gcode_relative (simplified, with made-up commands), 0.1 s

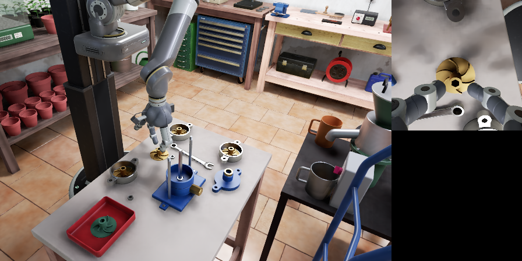R 436 -235 55, 0 0 -100, -88 48 0, 30, tips 0 -28 175, 30 123 159, 0 26 178, -30 123 159. Camera 889 -948 713, -32 75 -58, 90 42 5

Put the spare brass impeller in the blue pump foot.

G91 G1 X0.1 Y0.3 Z-6.4 A0.0 B0.0 C-0.3 S30.2
